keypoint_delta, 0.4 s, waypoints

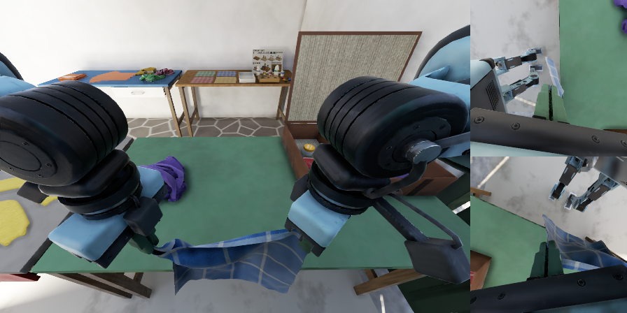R 121 277 101, 0 100 -9, -78 -6 -62, 2. L -145 280 100, 0 100 -7, 28 7 96, 2. Base. Head 0 41. Camera 1378, 0 66 75, 100 0 0

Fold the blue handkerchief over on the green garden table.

R500504500496500498504500503 L500504500493500507507500496 E500500
